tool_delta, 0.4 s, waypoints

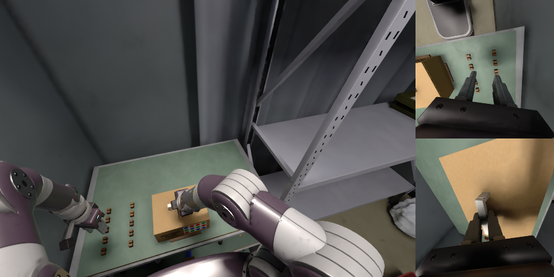R -126 732 363, -33 86 38, 23 47 -85, 18. L -403 682 243, 0 100 1, -100 0 8, 38. Base. Camera 884, 0 69 73, 100 0 0

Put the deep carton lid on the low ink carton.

R500500487500500500515 L500500500 B500500500
